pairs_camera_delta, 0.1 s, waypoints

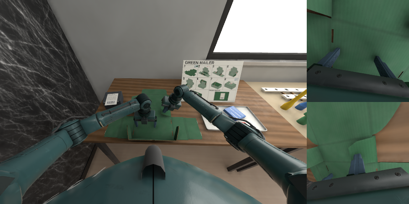R 76 59 692, -34 56 75, 94 23 25, 0. L -46 144 636, 0 70 71, 100 3 -3, 100. Base. Head 0 45. Camera 565, 0 -71 -71

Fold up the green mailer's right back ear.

R: position x=+24 y=-12 z=-12 rotation rx=-0.1 ry=+0.0 rz=+0.1 | L: position x=+0 y=+13 z=+13 rotation rx=-0.2 ry=+0.3 rz=-0.3 | base forward=+0 left=+0 turn_left=+0.0 | head pan=+0.1 tilt=-0.1
